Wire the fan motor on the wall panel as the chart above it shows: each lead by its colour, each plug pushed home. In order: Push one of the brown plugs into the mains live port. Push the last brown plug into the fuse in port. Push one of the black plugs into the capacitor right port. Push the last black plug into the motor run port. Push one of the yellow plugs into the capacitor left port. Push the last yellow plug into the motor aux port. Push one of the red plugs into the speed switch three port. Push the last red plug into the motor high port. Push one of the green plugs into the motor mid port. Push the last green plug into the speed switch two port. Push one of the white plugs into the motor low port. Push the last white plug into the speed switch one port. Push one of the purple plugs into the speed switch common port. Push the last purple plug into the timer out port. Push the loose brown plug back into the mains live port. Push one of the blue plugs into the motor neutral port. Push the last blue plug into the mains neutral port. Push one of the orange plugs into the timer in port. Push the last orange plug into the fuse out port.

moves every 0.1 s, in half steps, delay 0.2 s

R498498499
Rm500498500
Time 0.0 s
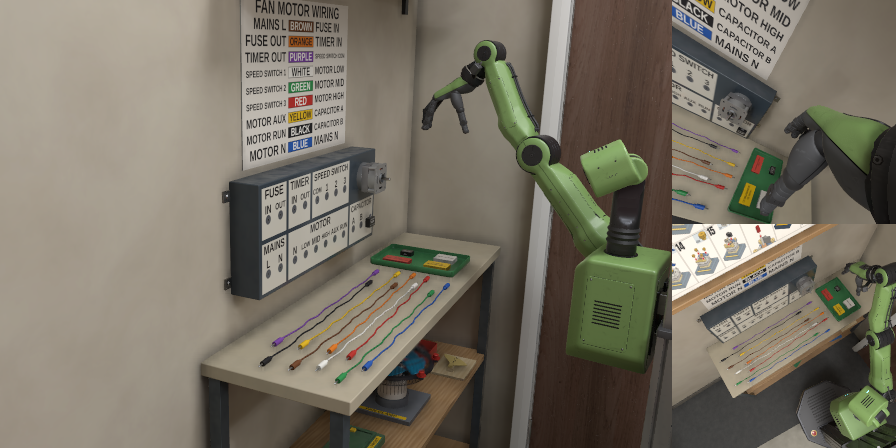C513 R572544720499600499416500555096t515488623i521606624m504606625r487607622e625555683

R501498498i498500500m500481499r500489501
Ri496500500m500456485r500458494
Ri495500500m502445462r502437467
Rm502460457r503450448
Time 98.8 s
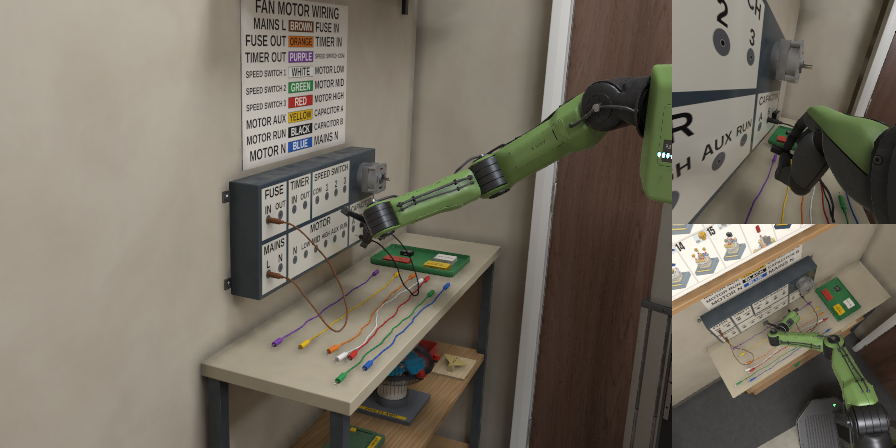C513 R518614683473581551542462582000t518538605i518560607m506545562r490543556e591563650

hold
hold
hold
hold
R506498501501492494500
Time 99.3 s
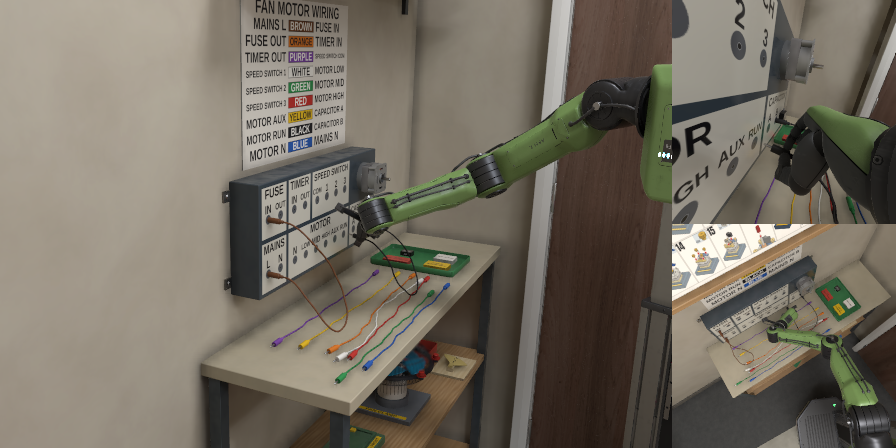C513 R516614684472582550542464583000t518538605i518560607m506545562r490543556e590563649

R502498504502486489500
R496496507500490493500
R490496508496496500500
R490496505
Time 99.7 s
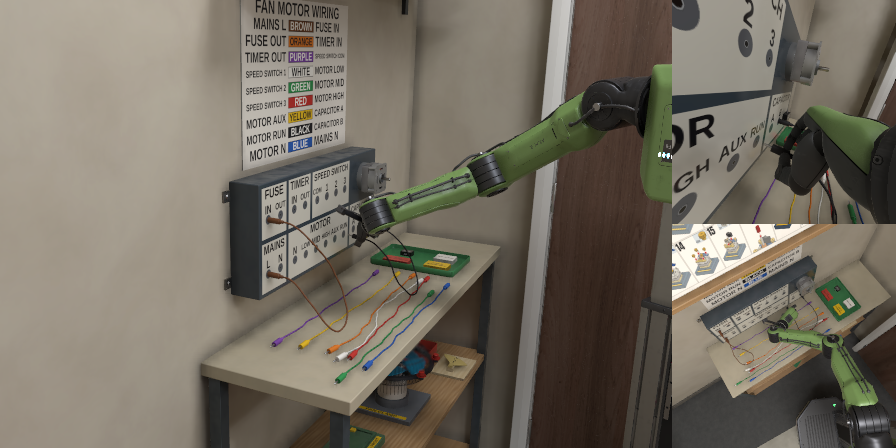C513 R516615684473583549535461585000t518538605i518560607m506545562r490543556e591562650

R493498503496500502500
R496498502
R498496503497500501500
hold
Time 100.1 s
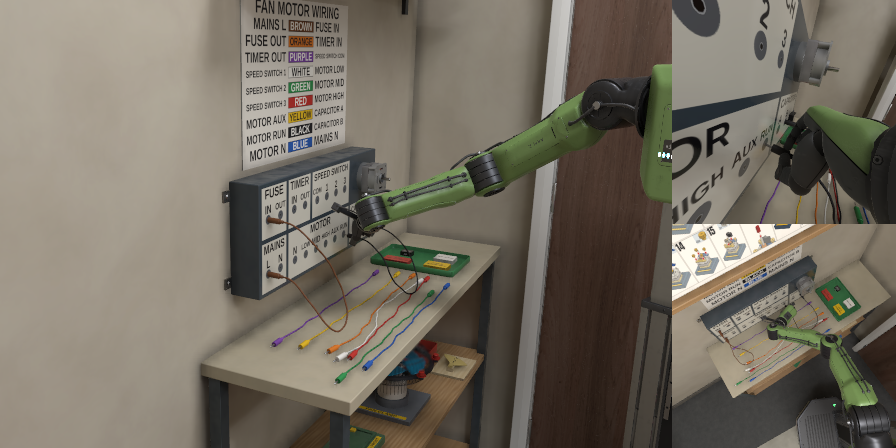C513 R513615686472584547535464586000t518538605i518560607m506545562r490543556e589562649

R502496501
hold
Rt503507497
hold
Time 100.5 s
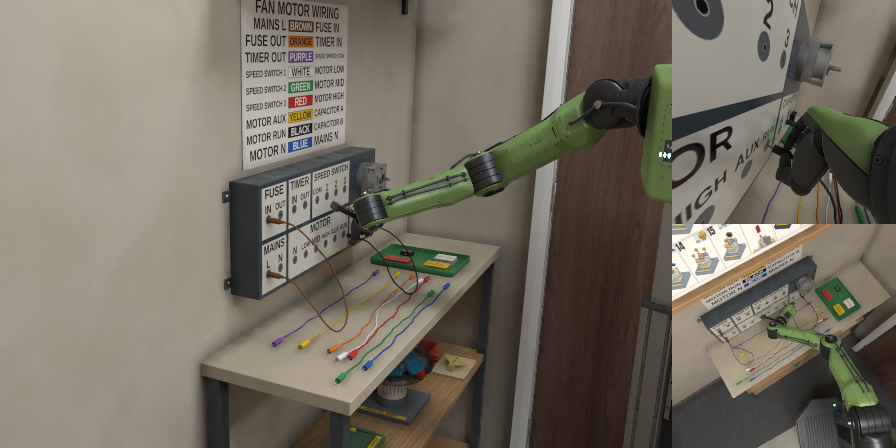C513 R512615686472584546535465587000t517538605i518560606m506545562r490543556e588562648

R503494499t503512494i502489495m500500501r500499501
R503492499t503518489i503484491
R501490498t504518488i504483490
Rt504518488i504482489r500501500
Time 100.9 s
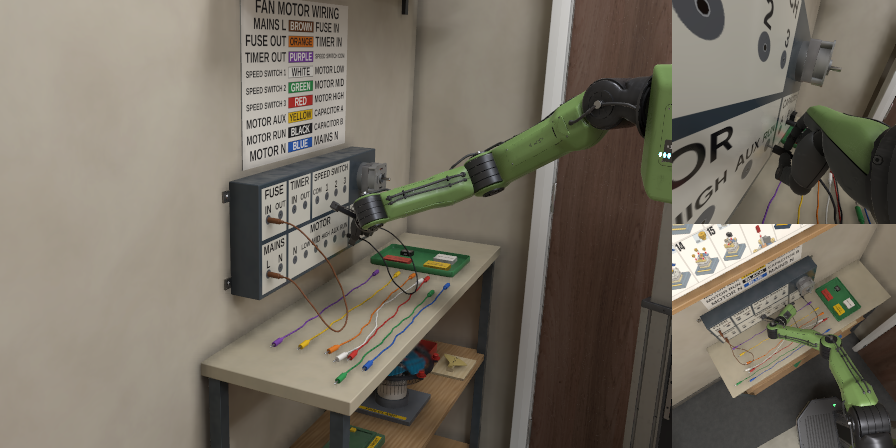C513 R512614686472584546535465587000t517539605i518560607m506545563r490543556e588562648

R498492499t504518488m500500499
R493492503498500503500
R487494506495500504500r500500499
R484494507495498504500
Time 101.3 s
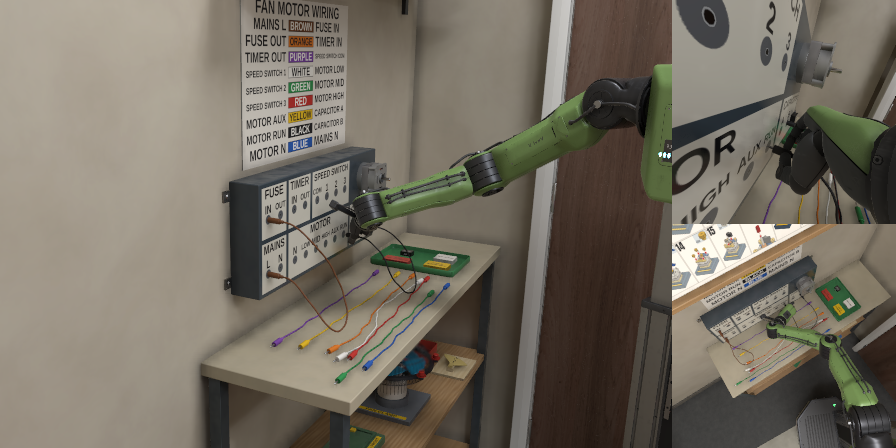C513 R511614686472585545535465587000t517539605i518560608m506545563r490543556e588562648

R483494509496498502500
R483496509496498502500
R486496508
hold
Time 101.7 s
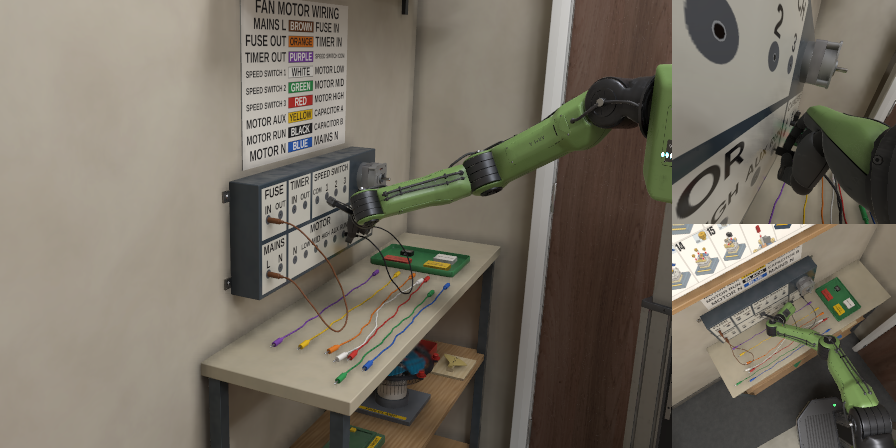C513 R509614687470585543536469588000t515540605i518560608m506545562r490543555e586561646

R498494503
R502496501501498498500
R504496500
hold
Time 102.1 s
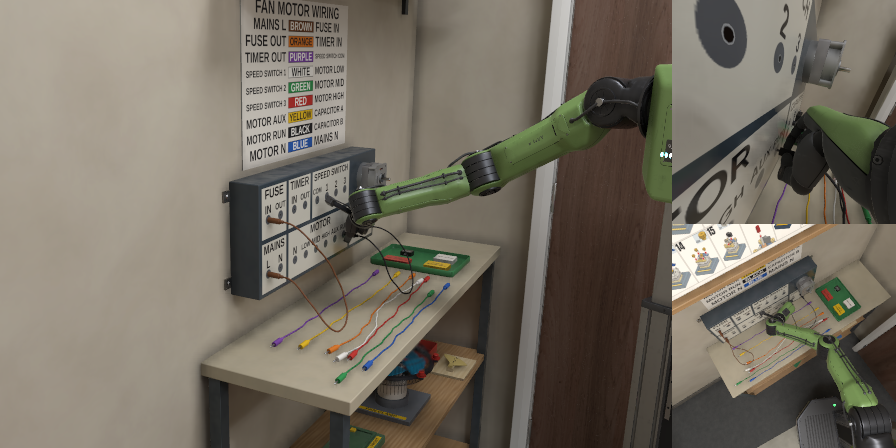C513 R508614687470585543536468588000t515540605i518560608m506545562r490543555e586561646

R503494499500500500500
hold
R503496499
hold
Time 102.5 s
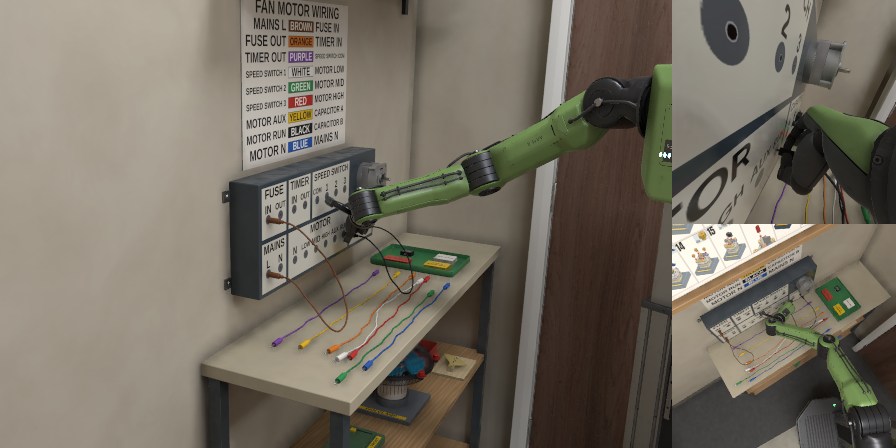C513 R508614687471585543536468588000t515540605i518560608m506545562r490543555e586561646

Rt503510494i502489494
Rt500501500i500499500
Rt500499500i500501500
Rt500497500i500503500
Rt500496500i499503500
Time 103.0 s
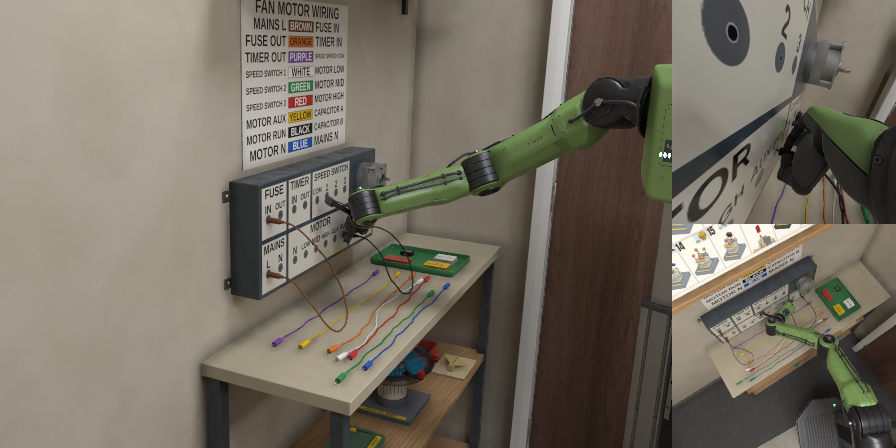C513 R508613687470585543536468588000t515539605i518561608m506545562r490543555e586561646

hold
Rt500497501i500501500m500500501r500499501
Rt501497501i500499500m500499505r500498505
R516496496503500499500t502497501i500499500m500498507r500497506
